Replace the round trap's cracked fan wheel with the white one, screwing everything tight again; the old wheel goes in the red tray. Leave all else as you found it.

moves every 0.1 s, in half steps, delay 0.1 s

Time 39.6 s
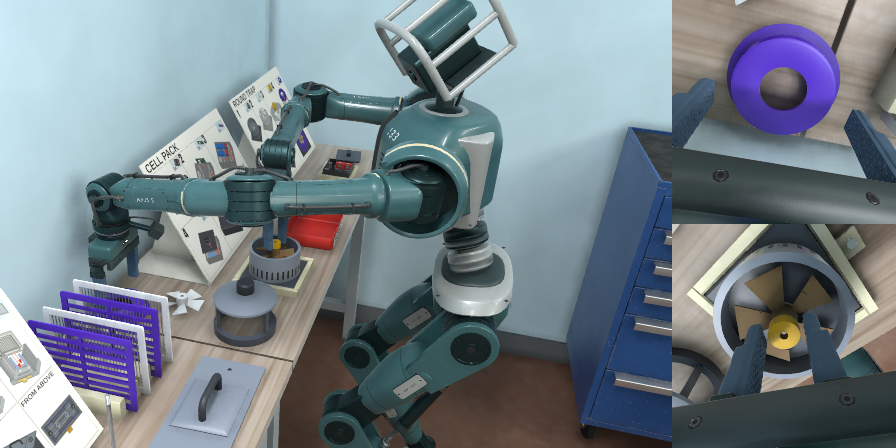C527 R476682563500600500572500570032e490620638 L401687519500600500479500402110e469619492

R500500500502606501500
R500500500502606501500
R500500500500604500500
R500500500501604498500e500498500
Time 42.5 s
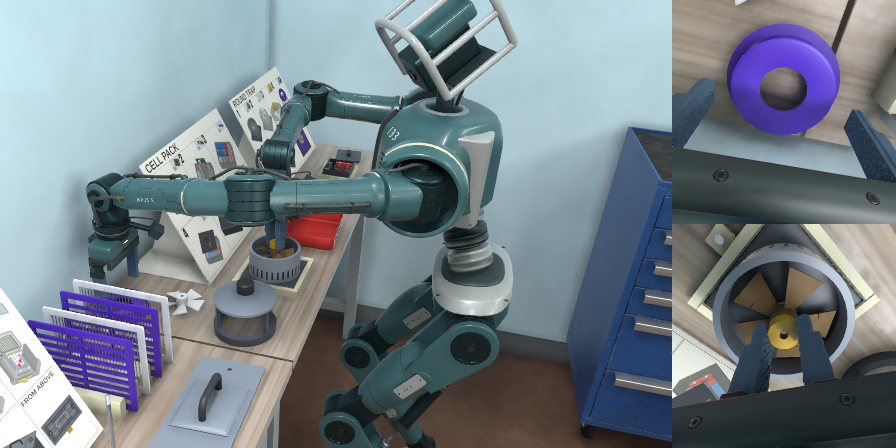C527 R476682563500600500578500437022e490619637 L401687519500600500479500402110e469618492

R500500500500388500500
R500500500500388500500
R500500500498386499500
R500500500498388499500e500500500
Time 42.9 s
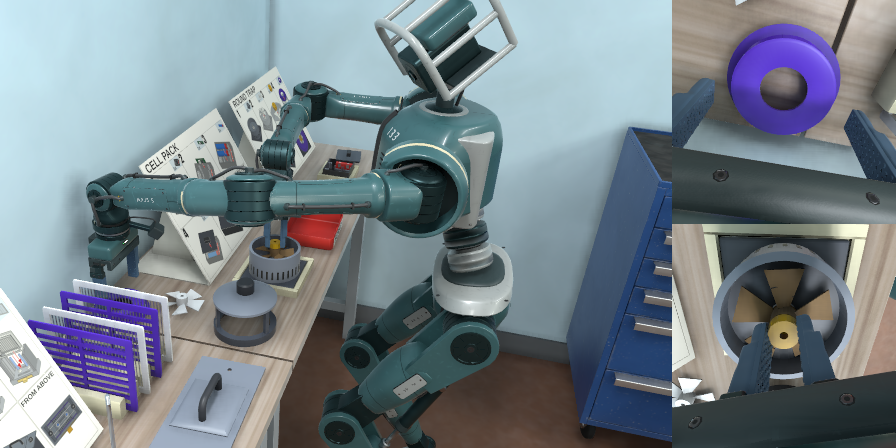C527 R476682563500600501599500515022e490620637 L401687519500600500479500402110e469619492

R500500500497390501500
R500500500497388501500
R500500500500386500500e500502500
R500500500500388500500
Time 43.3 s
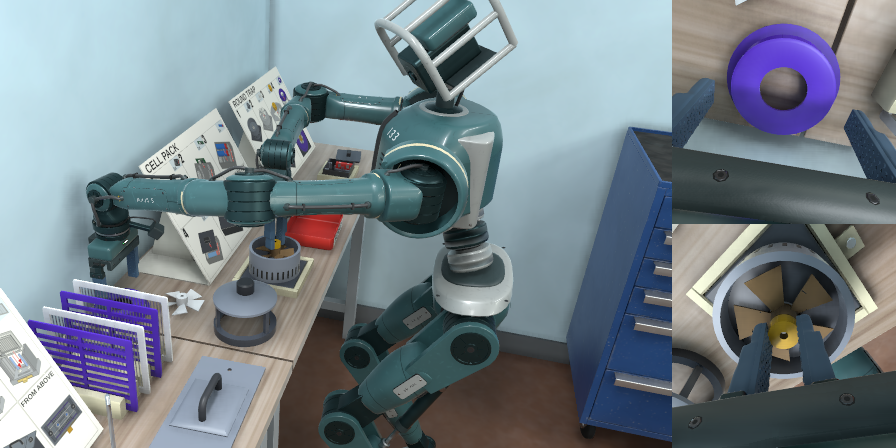C527 R476682563500600500556500583022e490620637 L401687519500600500479500402110e469619492

R500500500497386501500
R500500500497386501500e500498500
R500500500498388499500
R500500500498386499500
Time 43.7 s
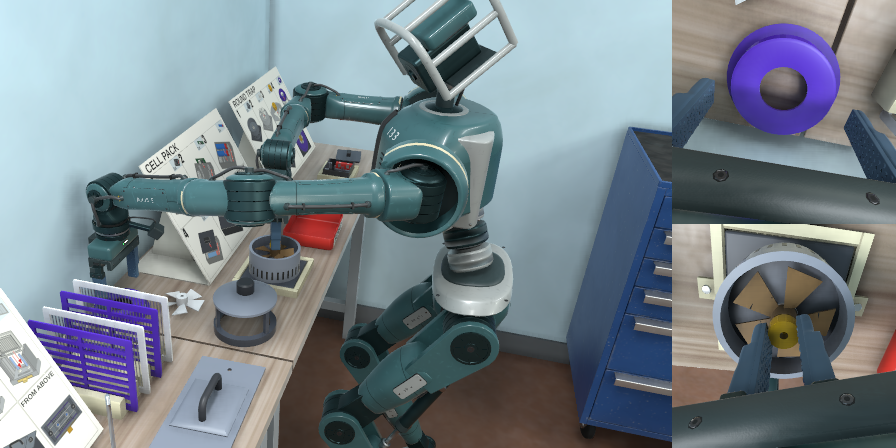C527 R476682563500600501476499597022e490620637 L401687519500600500479500402110e469619492

R500500500498386499500
R500500500498394499500e500502500
R499500497498434499500
R501500498498476499510
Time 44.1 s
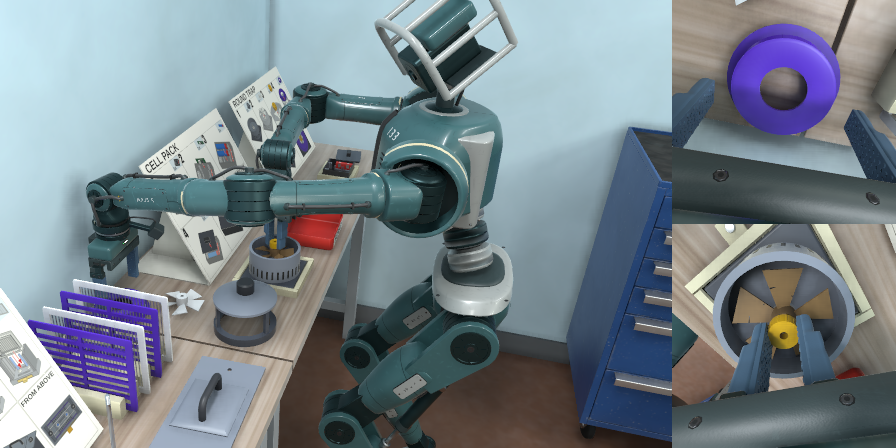C527 R476682563500600501415499552022e490621637 L401687519500600500479500402110e469619492

hold
hold
hold
R499500502500508500500
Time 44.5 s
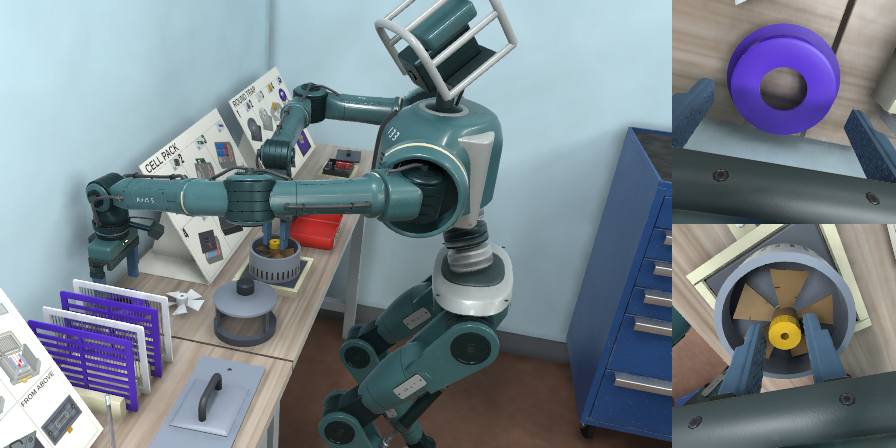C527 R476682563500600500413500548032e490621637 L401687519500600500479500402110e469619492

R500500500500544500500
R500500500500584500500
R500500500500602500500e500496500
R500500500500606500500
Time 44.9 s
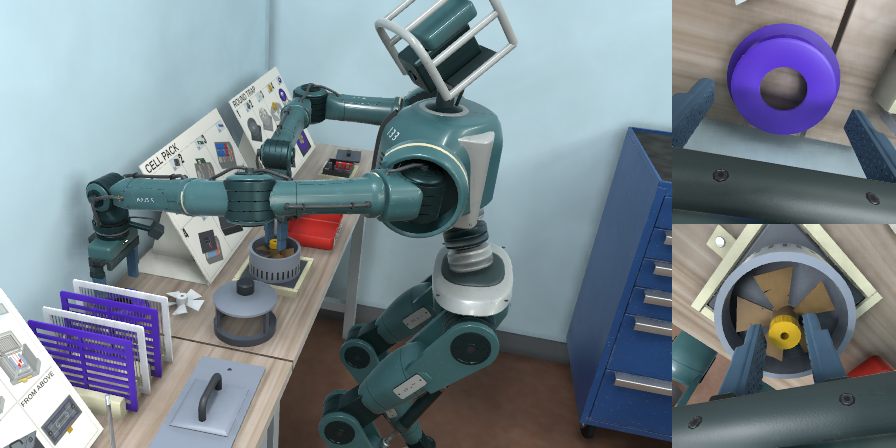C527 R476682563500600500439500579032e490621637 L401687519500600500479500402110e469619492

R500500500501606498500
R500500500501606498500e501496498 Le500500500
R500500500500606500500
R500500500502606501500
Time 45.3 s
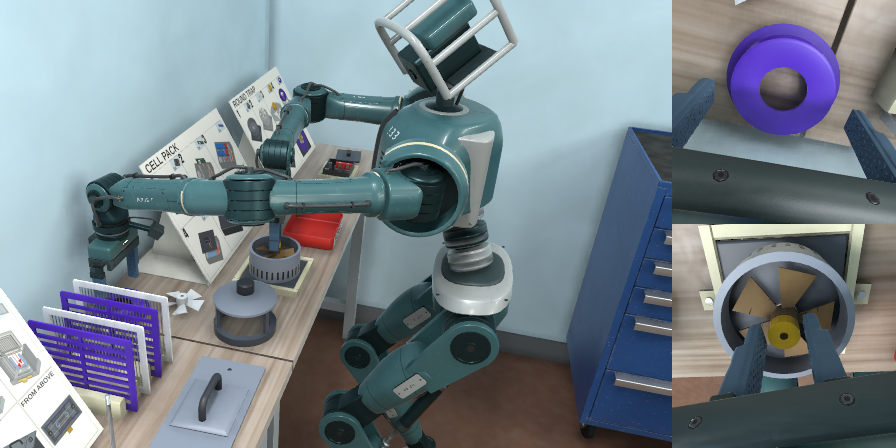C527 R476682563500600500514500599032e490621638 L401687519500600500479500402110e469618492

R500500500501606498500e500496496
R498500499501608498500
R500500500500606500500
R500500500500606500500
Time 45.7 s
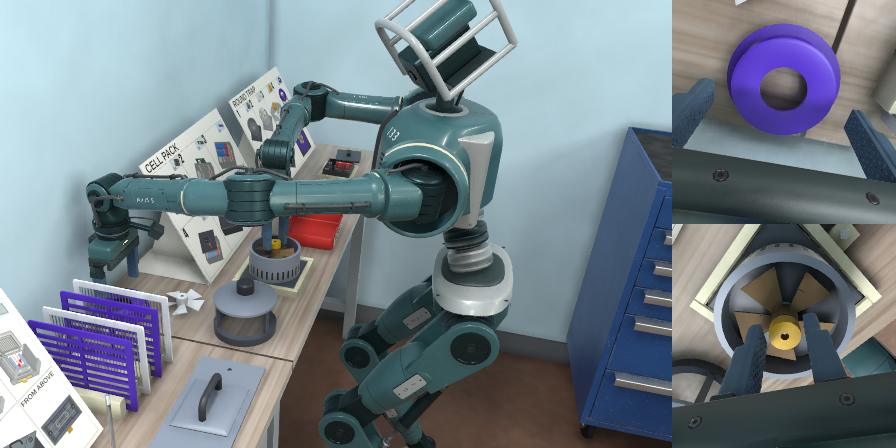C527 R476682563500600500579500561032e490620637 L401687519500600500479500402110e469618492

R500500500500606500500e500494496
R500500500501606498500
R502500501501606498500
R500500500501606498500
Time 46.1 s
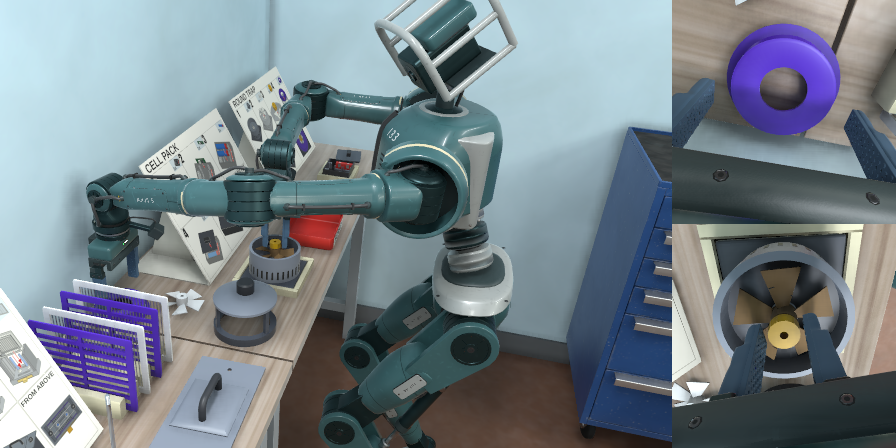C527 R476682563500600500599500487032e490619637 L401687519500600500479500402110e469619492

R500500500500606500500e500496500
R500500500502608501500
R500500500503608499500
R500500500501606498500e500494496
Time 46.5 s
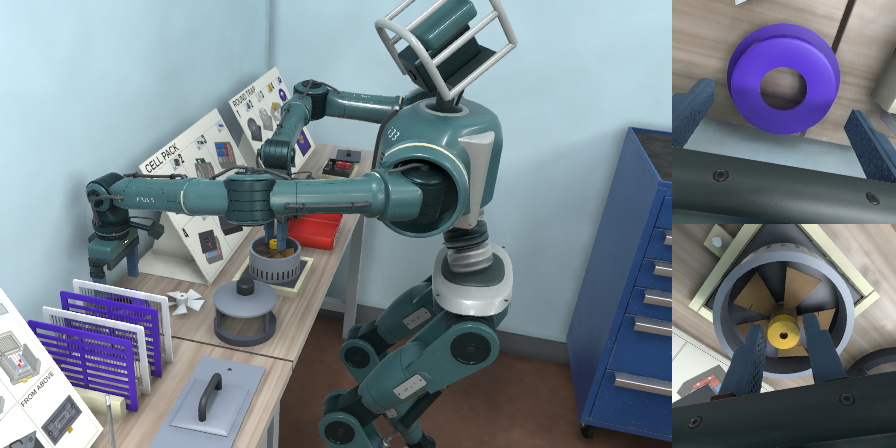C527 R476682563500600500561501420032e490619637 L401687519500600500479500402110e469618492

R500500500500606500500
R500500500500604500500
R500500500500606500500e500496500
R500500500500606500500
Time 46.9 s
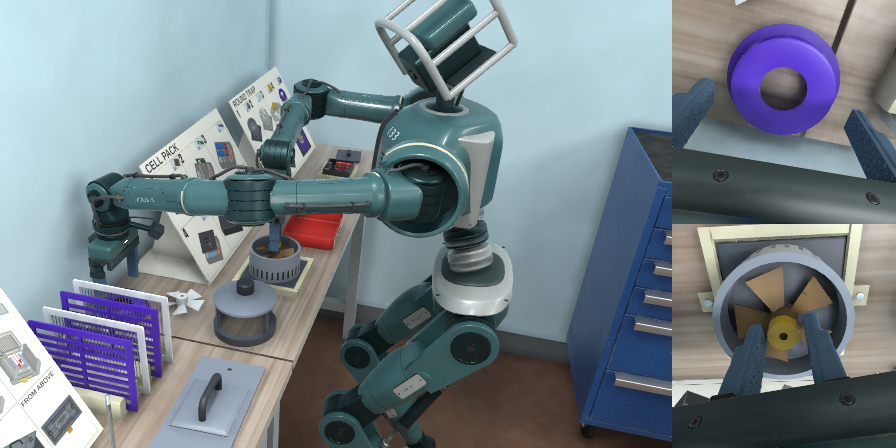C527 R476682563500600500487500401032e490618637 L401687519500600500479500402110e469618492

R500500500500604500500
R500500500500608500500e501490498
R500500500500606500500
R500500500501598498500
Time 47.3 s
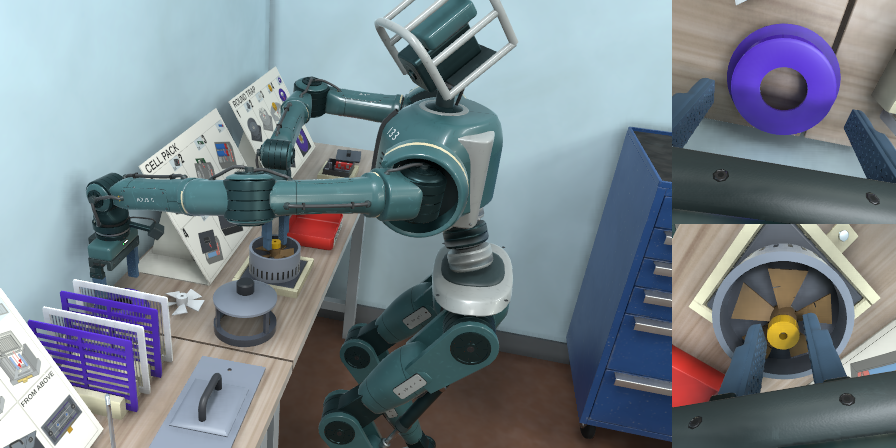C527 R476682563500600500421500439032e490617637 L401687519500600500479500402110e469618492

R500500500500564500500
hold
hold
R500500500500500500468
